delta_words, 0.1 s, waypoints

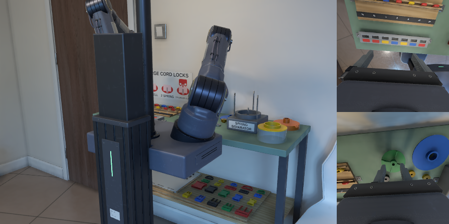R 208 391 1661, 0 100 -1, 81 0 -58, 40. L -210 245 1687, 0 100 0, 81 0 -58, 110. Base. Camera 442, 0 24 97, 100 2 0

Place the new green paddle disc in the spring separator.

R down 2 tipaway 0 L right 0 tipaway 0 B501501500
